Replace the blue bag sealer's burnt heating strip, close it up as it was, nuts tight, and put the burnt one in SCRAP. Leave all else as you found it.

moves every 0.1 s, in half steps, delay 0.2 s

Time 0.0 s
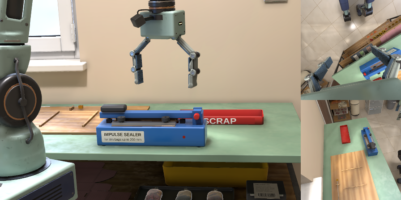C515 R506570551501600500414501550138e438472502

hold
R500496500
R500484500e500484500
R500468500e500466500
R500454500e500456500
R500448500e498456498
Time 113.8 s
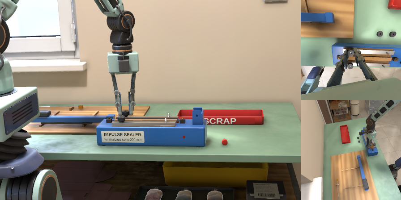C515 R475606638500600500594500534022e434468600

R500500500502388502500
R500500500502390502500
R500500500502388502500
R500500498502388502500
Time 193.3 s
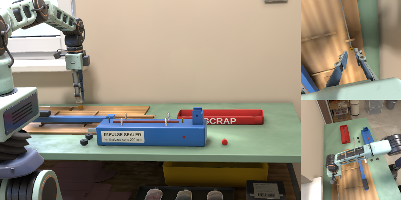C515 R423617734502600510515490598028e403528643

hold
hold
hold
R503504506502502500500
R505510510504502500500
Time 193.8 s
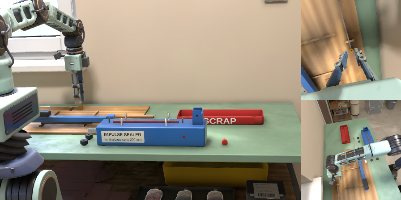C515 R423617734502599510515490598028e404527643

R505524506
R500532502
R500528500
R500512500500500500480
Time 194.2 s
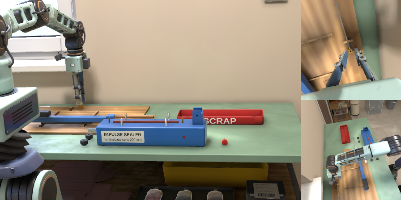C515 R424620735502599512516488598028e404531643

R500502500
hold
hold
hold
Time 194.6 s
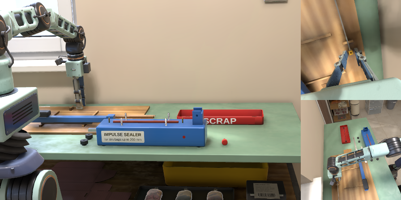C515 R424623735502599512516488598028e405533643

hold
hold
hold
hold
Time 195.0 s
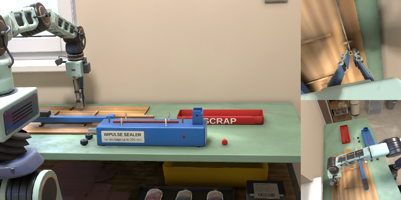C515 R424623735502599512516488598014e405533643

R500486500
R502468498500494500500
R506444479500466496500
R514428458497438494500
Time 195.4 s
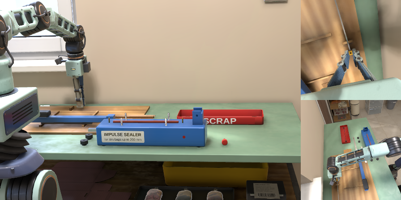C515 R424620735502599512514488598013e404530643

R522430436495424492500
R530446419495420492500
R533464408495422492500e510394459
R535470404493422493500
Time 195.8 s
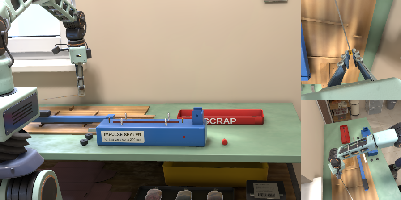C515 R429606722502599511463490592013e404502637

R535476404493422495500
R535480406493422495500
R537484402495420494500
R535488402495420494500
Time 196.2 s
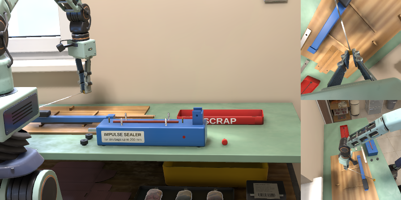C515 R436600702501600508418496557013e409484627

R535490404494422497500
R535492406494422497500
R537494404496420496500
R537496402496420496500
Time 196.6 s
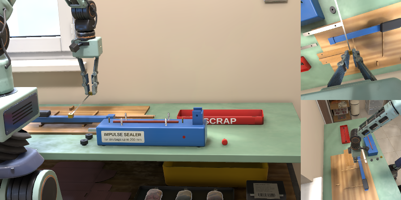C515 R444598681501600506400501501013e418472614

R537500404496422498500
R535502406496422498500
R537504404496420498500
R535508404496422498500
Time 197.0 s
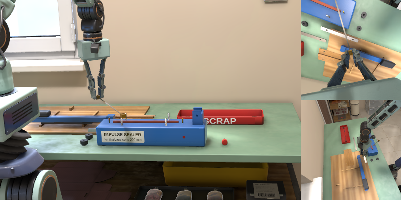C515 R452598660500600504417503445013e426465601

R535514404496422498500
R533520408496422498500
R527524429496436500500
R519528452498452500500
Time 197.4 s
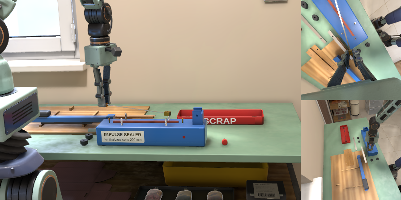C515 R459601640500600501461501408013e434462590

R510520477498474500500
hold
hold
hold
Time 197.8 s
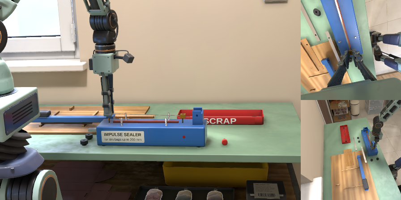C515 R462605633500600500483500401013e439464587

R498500502
R498502502
R498508500500498500500
R500512500
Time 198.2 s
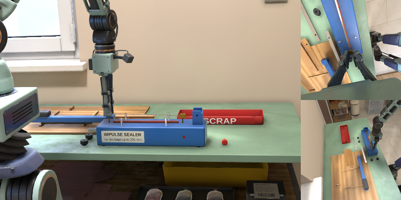C515 R461605633500600500483500402013e438464588

hold
R500504500500502498500
R500504500
R500504500500500500500
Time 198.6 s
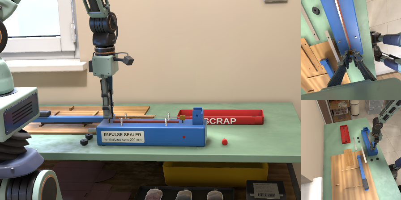C515 R461607633500600500483500401013e439465589

R500504500
R500506500
hold
R500502500
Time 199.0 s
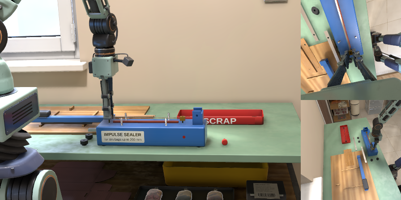C515 R461608633500600500483500401013e439465589

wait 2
R500508500
R500516500
R500514500
hold
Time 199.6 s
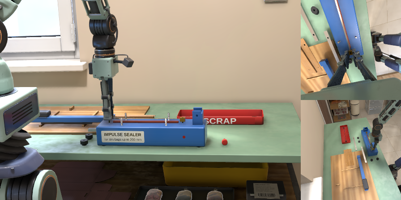C515 R461609633500600500483500401013e440466590

R500502500
hold
hold
R500500500500500500512
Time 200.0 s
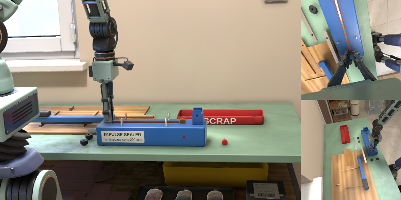C515 R461611633500600500483500401013e440467591

hold
hold
hold
R500496500
R500480500
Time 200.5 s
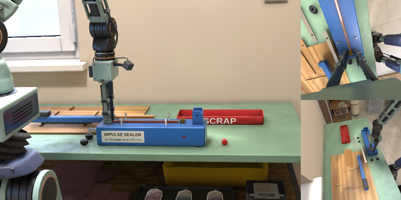C515 R461611633500600500483500401025e440467591

R501460506
R505454534
R512462563500500500503
R516482585
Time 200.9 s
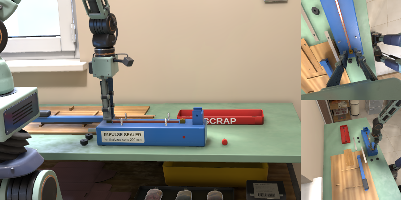C515 R461605634500600500483500401025e438464588

R515498591
R515510595
R517516593
R517520593
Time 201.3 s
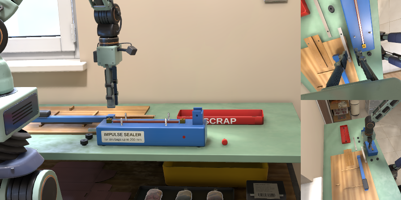C515 R465601653500600499483499401028e440471597

R517522591502500500500
R517526591
R517530589
R516538587
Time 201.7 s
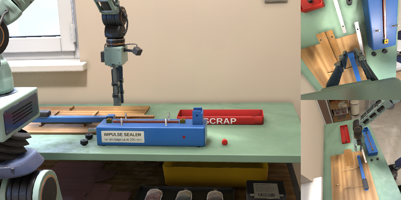C515 R468606673500600499483499401028e443485610

R514544579
R512546559
R508542537
R506524518
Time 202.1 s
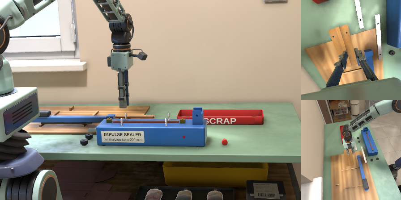C515 R471614690500600499483499401028e444502621

hold
hold
hold
hold
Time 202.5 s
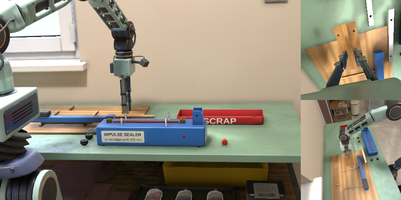C515 R472619694500600500483500401028e444506623

hold
R500504500500502500500
R500510500
R500522500
R500528500
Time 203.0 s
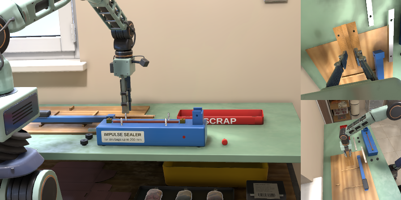C515 R472619694500600500482500402029e444506623

R500520500
R500508500500500500480
hold
hold
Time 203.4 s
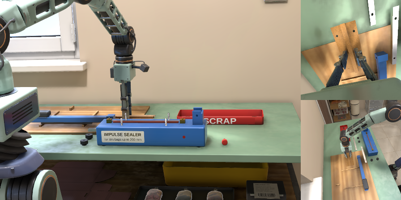C515 R472624694500600500482500402028e444509624

hold
R500500500
hold
hold
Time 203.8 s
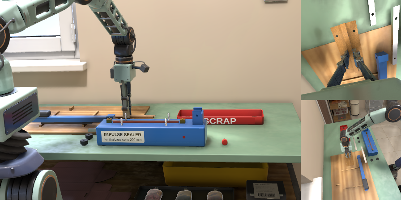C515 R472624694500600500482500402015e444509624

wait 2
R500488500
R502474496
R509448471
R516432442
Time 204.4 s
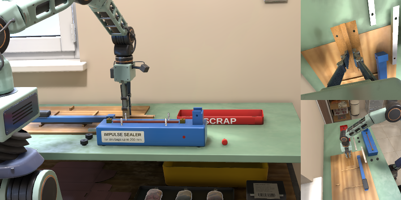C515 R472622694500600500482500402015e444507623

R522430419
R525442409
R525454405
R527456401
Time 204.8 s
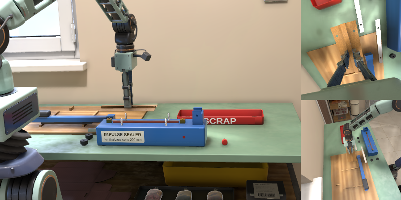C515 R476609680501600501482501402015e447489611

R528462399
R528466399
R528472399
R530478397498498500500
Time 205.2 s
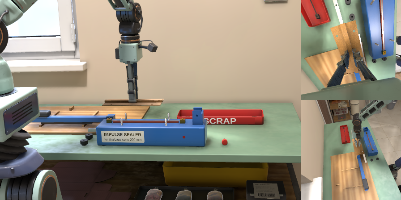C515 R482600659500600500482500402015e448476596

R530490395
R529504401500500500500
R521522428
R512536455
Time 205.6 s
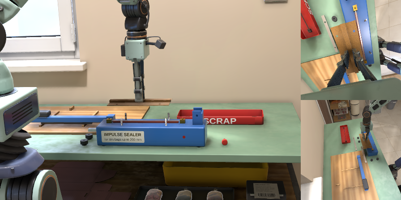C515 R488597636500600500483500401015e448469582

R506526481
R502510496
hold
hold
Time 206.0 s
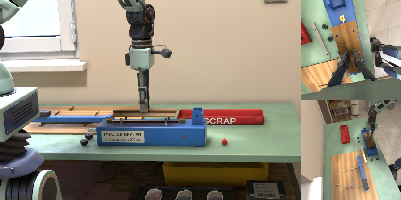C515 R491602628500600500483500401015e451470581

R500502500
R502506498
R502514498
R502518498
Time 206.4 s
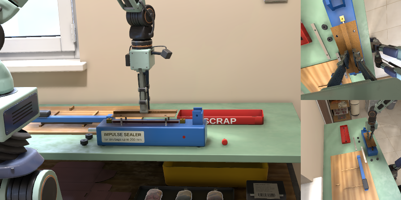C515 R491603628500600500483500401015e451470581

R500512500
R500506500
hold
hold
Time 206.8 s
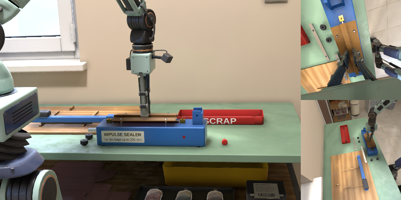C515 R491605628500600500483500401015e452472582

hold
R500514500
R500528500
R500524500
R500508500
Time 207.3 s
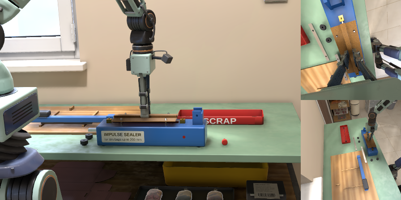C515 R491608627500600500483500401015e453473583

hold
hold
hold
R500502500500500500511
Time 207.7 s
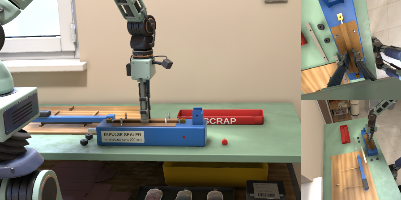C515 R491610628500600500483500401015e454474583

hold
hold
hold
R500488500
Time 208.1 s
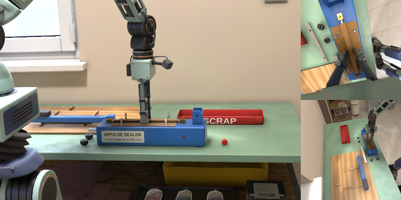C515 R491610628500600500483500401026e454474583

R500470500
R510466517
R527476548
R539496575
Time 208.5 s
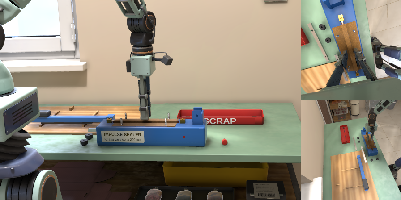C515 R491605629500600500483500402026e452472582

R544514582
R544526580
R544534578
R541542574
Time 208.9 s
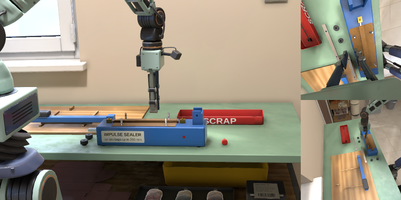C515 R500607645500600500483499401026e458483591

R539550571
R532552557
R522550538
R512536517
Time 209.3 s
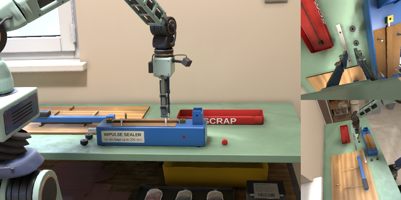C515 R508617660499600499483499401026e462501602

R505518506
hold
hold
hold
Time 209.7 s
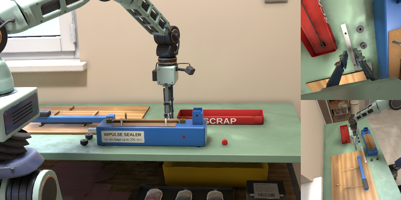C515 R510622662500600500483500401026e463506604

R500500500
R500502500
R500506500
R500514500
R500524500500502500500
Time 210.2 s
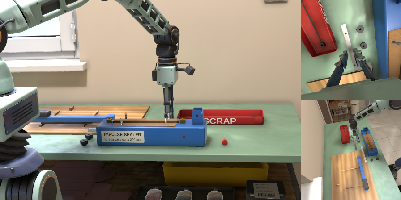C515 R510622662500600500483500401026e463506604

R500526502
R500516502
R500504500500500500483
R500500498500498500500
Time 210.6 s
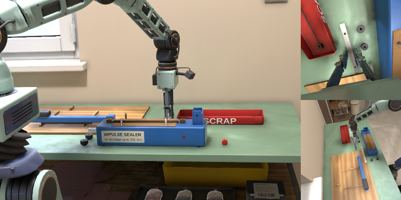C515 R510627662500600500482500402026e464509605

hold
hold
hold
hold
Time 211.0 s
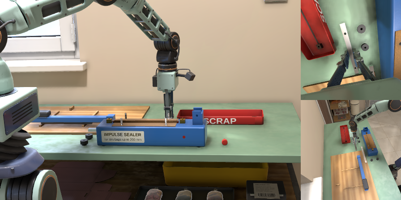C515 R510627662500600500483500401015e464509605

R500488500
R498474498
R488452485
R477436466
